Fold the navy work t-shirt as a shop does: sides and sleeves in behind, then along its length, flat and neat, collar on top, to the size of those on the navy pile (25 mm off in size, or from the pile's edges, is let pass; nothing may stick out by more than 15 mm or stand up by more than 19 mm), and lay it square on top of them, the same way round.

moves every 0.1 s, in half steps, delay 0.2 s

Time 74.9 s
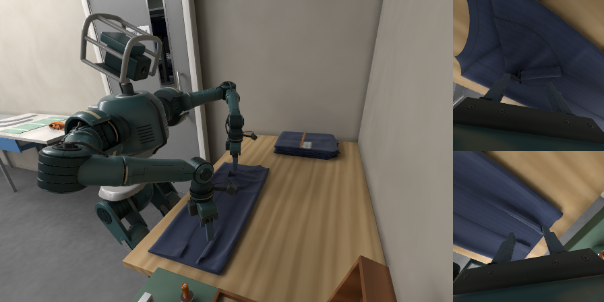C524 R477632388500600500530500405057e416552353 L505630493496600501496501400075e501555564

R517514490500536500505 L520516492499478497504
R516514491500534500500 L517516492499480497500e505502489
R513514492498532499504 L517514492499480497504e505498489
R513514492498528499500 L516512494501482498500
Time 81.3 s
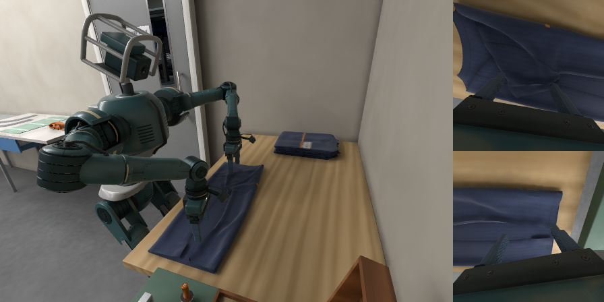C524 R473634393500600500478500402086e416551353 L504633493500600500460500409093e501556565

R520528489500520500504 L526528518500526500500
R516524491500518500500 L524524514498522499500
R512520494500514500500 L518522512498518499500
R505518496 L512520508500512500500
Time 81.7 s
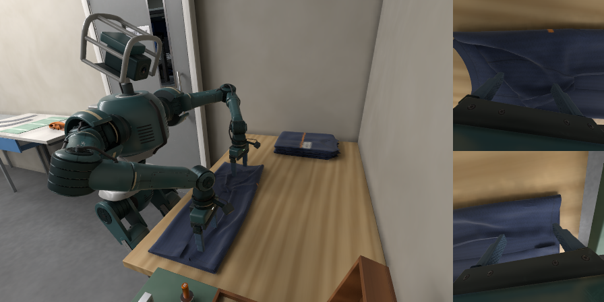C524 R477640391500600500463500407095e420555354 L510639497499600500443500418098e500558567

R501520498e508502503 L503520502500504500503
R501524498 L500524500
R500526500 L500526500
R499526502 L500526500
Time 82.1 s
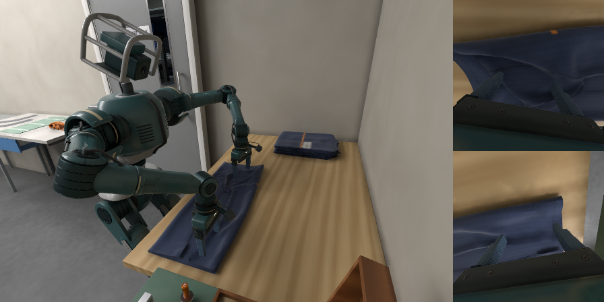C524 R478645390500600500461500408095e421556355 L511643498500600500439500421101e500560567

R500520500 L500520500
R504512498 L504512501
R507504497 L509504501500500500497
R509500497 L512500501
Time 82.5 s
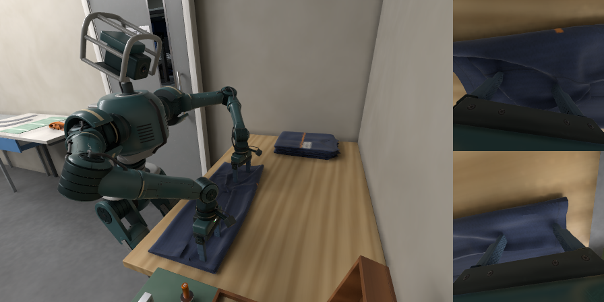C524 R478649390500600500461500408095e422558355 L512648498500600500439500421100e501561566

R509500497 L515500503
R511500495 L517500504
R513500495 L518500502
R513500495 L519500504
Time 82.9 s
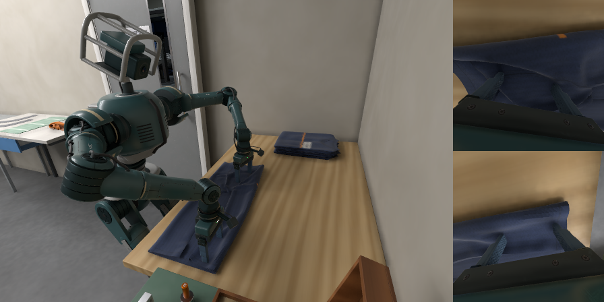C524 R480649389500600500461500408095e423558356 L515648499499600500439499421098e501562566

R513500495 L519500504501500498503
R511500495 L517500504
R511500495 L515500503
R511500495 L513500502
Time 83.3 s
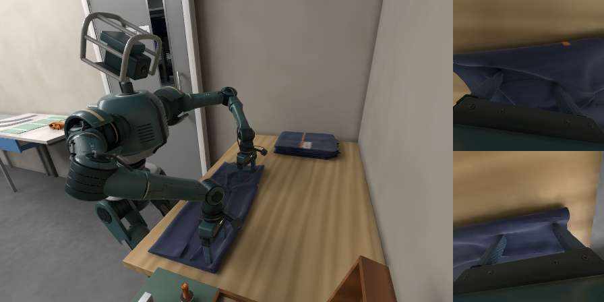C524 R483649389500600500461500408095e425559357 L519648499500600500439500421101e501562565

R507500497 L512500501
R504500498 L506500502
L502500501
hold
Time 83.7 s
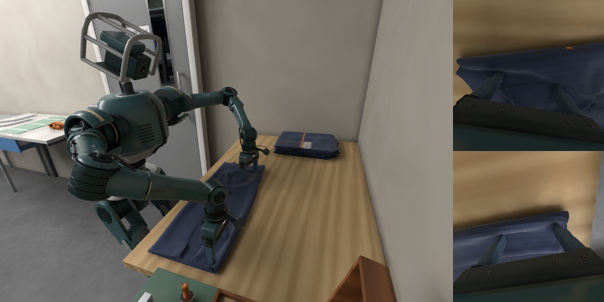C524 R484649388500600500461500408095e426559357 L521648500500600500439500421101e501562565

hold
R503500499 L506500499
R504500498 L509500497500498500500
R506500499 L515500496
R507500497 L517500497500496500497
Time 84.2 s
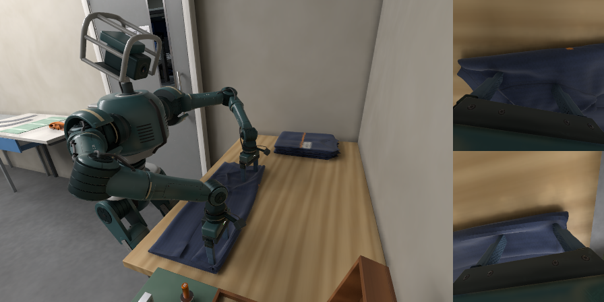C524 R485649388500600500461500408095e426559357 L522648499500600500439500420101e501562565

R508500496 L518500495500496500509
R508500496e503502502 L519500494500496500510e506494487
R509500497e505500503 L519500494500496500500
R509500497e505498503 L523500494500496500490
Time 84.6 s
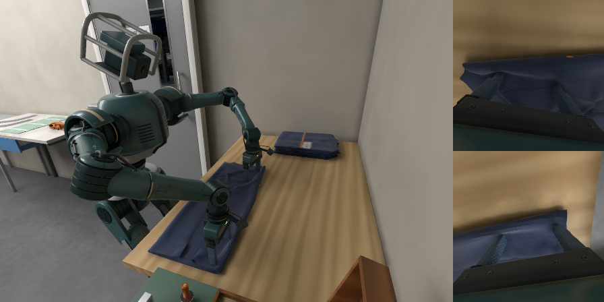C524 R486649387500600500461500408095e427560358 L525648498500600500442500419108e502562563

R511500495 L522502496500496500490
R511500495 L523500494500496500500
R509502497 L520502492500496500500
R508500496 L519502494500496500500
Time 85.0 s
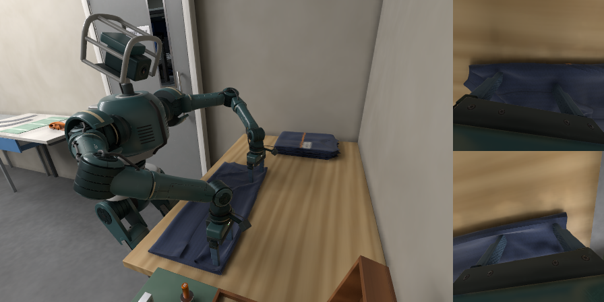C524 R488649386500600500461500408095e428560359 L530648497500600500444500417100e503562560

R508500496 L518500495498496499500
R507500497 L518500495498496499500
R506500499 L515500496500496500500
R506500499 L512500496
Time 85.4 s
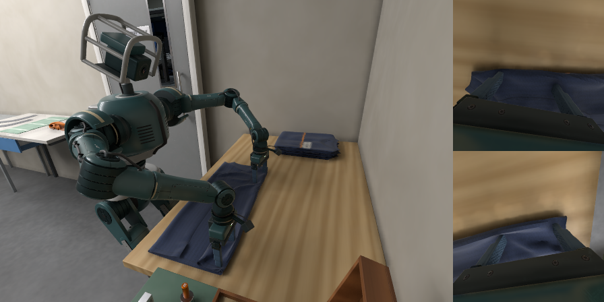C524 R490649385500600500461500408095e429560359 L534648496500600500446499416100e504563558

R504500498
hold
hold
hold
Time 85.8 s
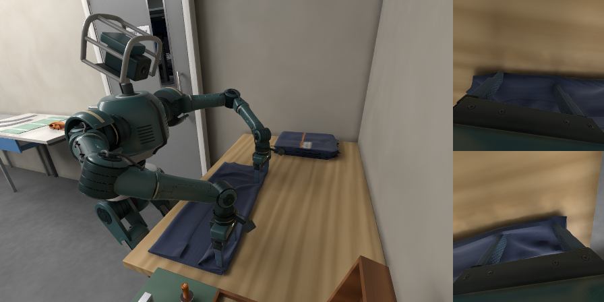C524 R491649385500600500461500408095e429560359 L535648496499600500447500415100e504563557

hold
R497500501 L503502499
R496500502 L506502499
R493502503 L507502497
R493502503 L508502496
R491500503 L508504496
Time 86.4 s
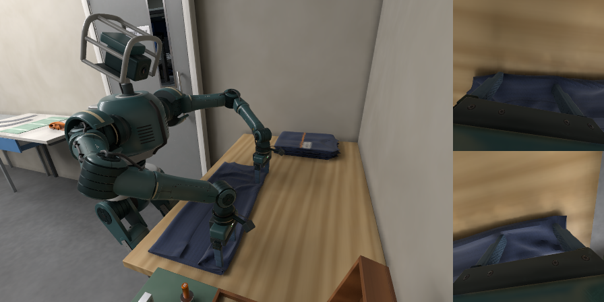C524 R490649385500600500461500408095e429560359 L536648495499600500447500415100e505563557

R492500504 L509504497
R493500503 L508504496
R496500502 L507500497
R496488502 L504490498
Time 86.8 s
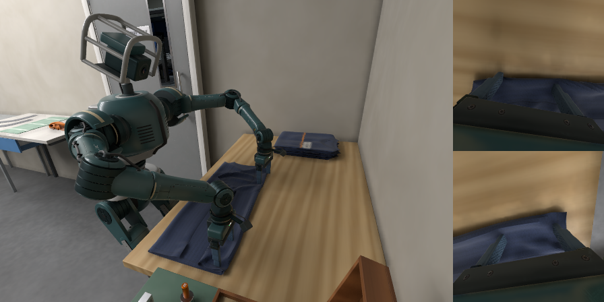C524 R488649386500600500461500408095e428560358 L538649494499600500447500415100e505564555

R499476502 L503478499e501482503
R500470500 L500470500
R500472500500500500496 L498468499501500498495
R491474506498500499500 L492470494499498497500
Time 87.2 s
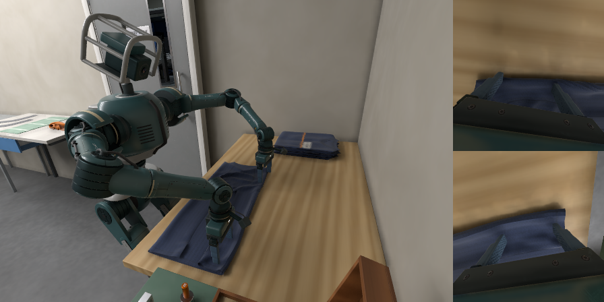C524 R488645386500600500461500408095e427558358 L539644494500600500447500415100e505561555

R485474511499498497494 L489468488498498496491
R479470517499496497500 L482464483498496496500
R476468520498496496493 L480460479498496496492
R472462522499496494500 L478454475498496496500
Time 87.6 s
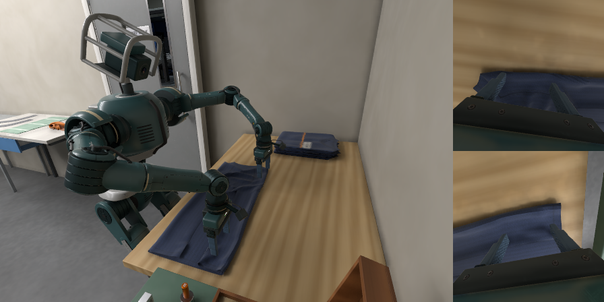C524 R485640388501600499462500407085e424555356 L536638492502600499449500414090e504558557

R469460525499494494492 L475448473496496495491
R467456526499494494500 L472444471497496493500
R466454528497494493491 L472442471497494493491
R465452529497494493500e473472494 L471440468497494493500
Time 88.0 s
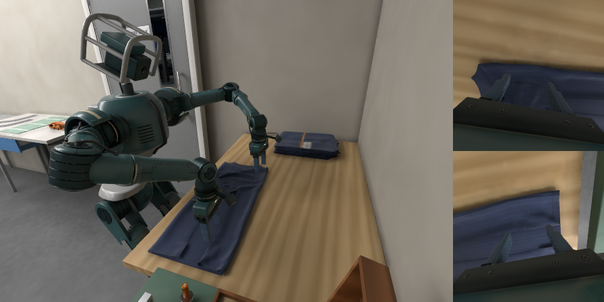C524 R478630394506600498466500406066e418550354 L530626486507600497452501412068e504554557

R464452528498492496492e475472495 L470438470496494495491
R464452528498492496500e476476496 L470438470495496494500
R466454528499494494493e477478499 L473440469496496492492
R467456526499494494500 L472444471497496493500
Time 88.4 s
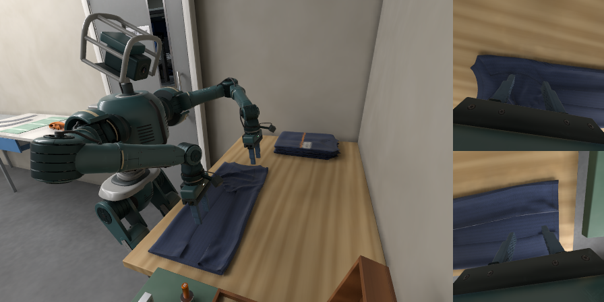C524 R470620400511599497471500404049e413545353 L524613480512599494455500411051e503548556

R469458525498494496494 L473448472496494495493e497468483
R471462524498496496500 L475452476498496496500
R475466522498496496496 L479456478498496496496
R478470519499496497500 L482462480498496496500
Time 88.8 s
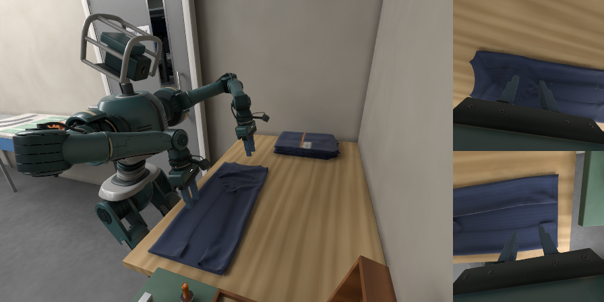C524 R464611406515599496474500403036e408540353 L518602474517598493458500409036e503541553

R481476514499496497500 L485468483498498496500
R489486509 L491482492
L497494498
hold
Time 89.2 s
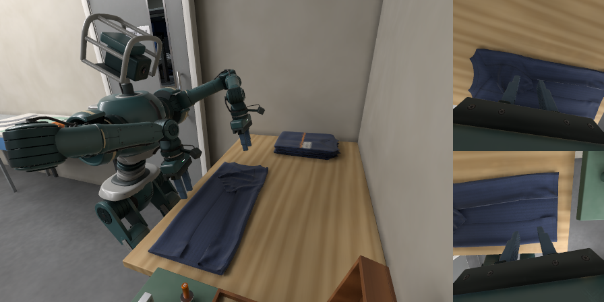C524 R461607408517598496477500403036e406538353 L516597471519598492460500409036e502538551

hold
hold
B500497500
B500491500
B500484500
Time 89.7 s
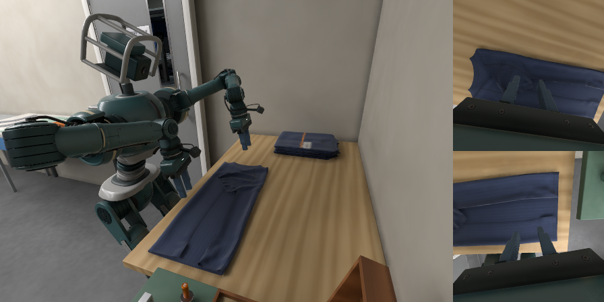C524 R461607408517598496477500403036e406538353 L516597472519598492460500409036e502538551

B500477500
L499500497 B500472500
B500468500
B500466500
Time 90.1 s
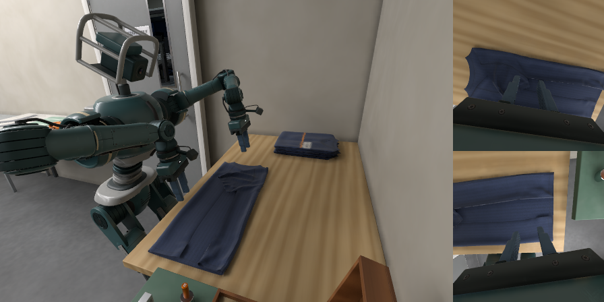C524 R458607402517598496477500403036e403538345 L513597465519598492460500409036e499538543

B500464500
B500465500
B500466500
B500469500
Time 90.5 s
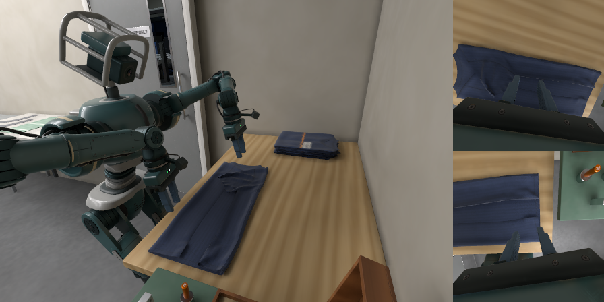C524 R452607388517598496477500403036e397538331 L507597451519598492460500409036e493538529

B500472500
B500478500
B500484500
B500490500
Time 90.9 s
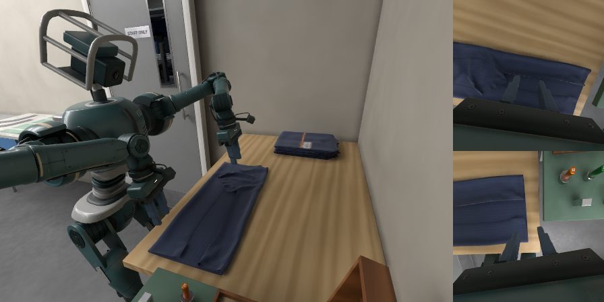C524 R447607375517598496477500403036e392538320 L502597438519598492460500409036e488538518

hold
hold
hold
hold
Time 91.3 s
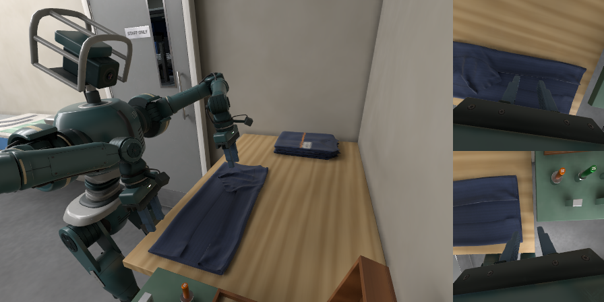C524 R446607373517598496477500403036e391538318 L501597436519598492459500409036e487538516

hold
R498504503 L497506491
R495510507502502501500 L493512478502500501500
R494514508503502502500 L492518470503500502500
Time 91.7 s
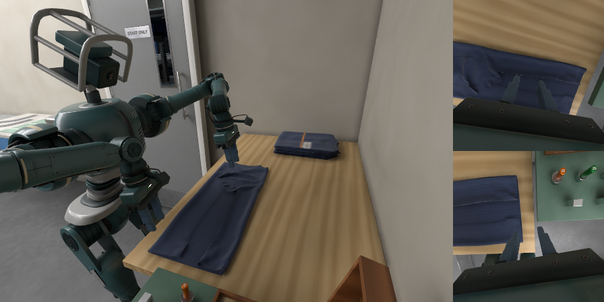C524 R446607374517598496477500403036e391538318 L500597436519598492460500409036e488538515

R496514509503502502500 L491520467503500502500
R495516511503502502500 L489522466503500502500
R495518511503504502500 L487524462503500502500
R492520512503504502500 L486526457503498502500
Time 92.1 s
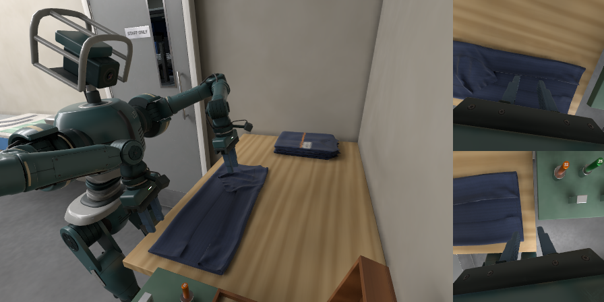C524 R445610376515599498475501403036e393540318 L499601429517598494459502409036e490539507

R492520512503502502500 L486526454503500502500
R493520514503502502500 L486528454503500502500
R491522516503504502500 L485528451503500502500
R491522516505504503500 L484532450505500503500
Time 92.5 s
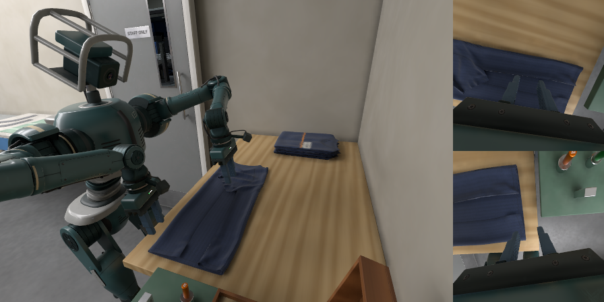C524 R443614378513599500473503404036e395541318 L496607419515599497460503409036e491541495

R491524516505504503500 L483532447505500503500
R491524516505504503500 L484532445505498503500
R491524516503504502500 L484532445503498502500e491512436
R491524516503504502500 L482534444503500502500
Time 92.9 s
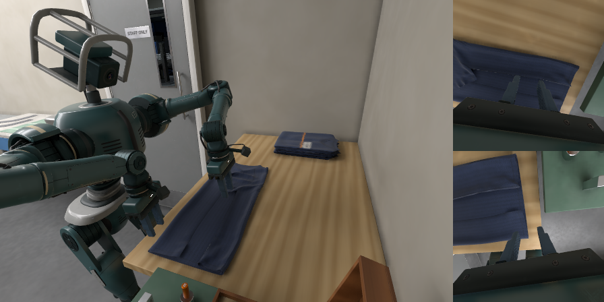C524 R442619381511599502470505405036e398544318 L493612410513599500460505409036e491544481

R491526516505504503500 L482532444503500502500
R490526515505504503500e514508505 L484532445505500503500
R491524516505504503500 L484532445505500503500
R491522516505504503500 L483532447503500502500
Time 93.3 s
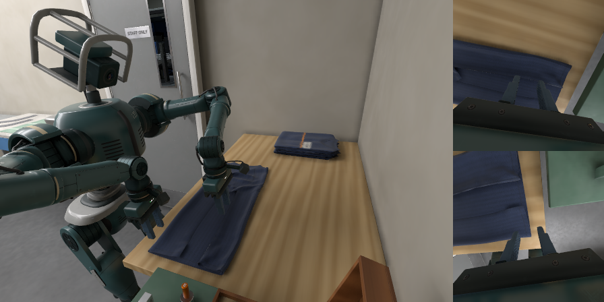C524 R440624384509599505467507406036e401546319 L489620398511599504460508408036e488549467

R491522516505504503500 L484530450503500502500
R493520514504504501500 L486528454503500502500
R493520514503504502500 L486528454503500502500
R492520512503502502500 L487526455503500502500
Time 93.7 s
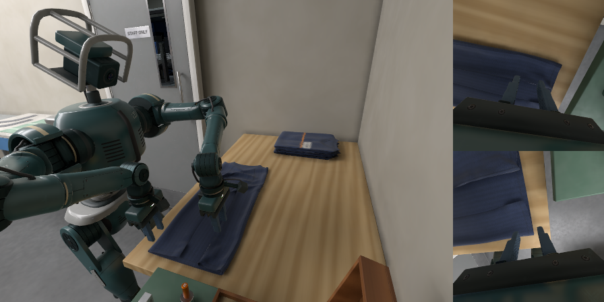C524 R438629388507599508464510407036e404549320 L485627386508599508460510409036e483555455

R492518512503502502497 L487524459503500502497
R495516511503502502497 L489522463
R495516511503504502500 L489520466502500501500
R494514508 L492518470502500501500
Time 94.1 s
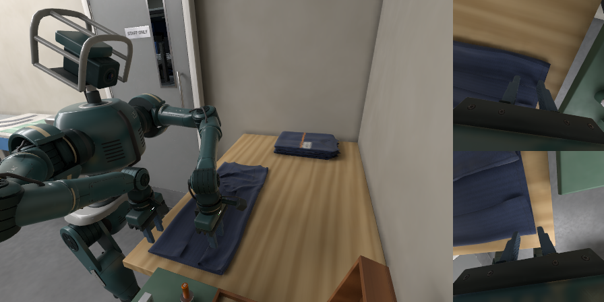C524 R436633391506599510462511408033e406552320 L483632377506599510460512409033e477561445

R495510507502502501500 L493514475502500501500
R498506503 L496508485
hold
R500500500
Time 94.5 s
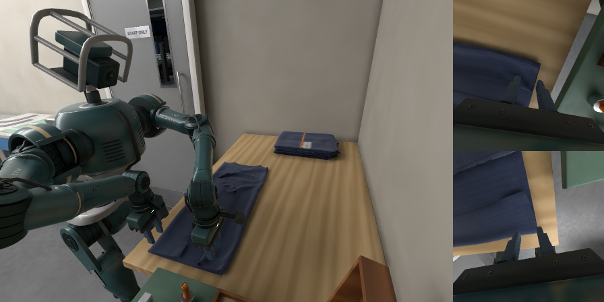C524 R435636392505599511460512409033e407554321 L481635372505599512460513409033e471564439

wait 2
L500500500
R500504500 L500504500
R500510500 L500512500
R500518500 L498518499499500502500
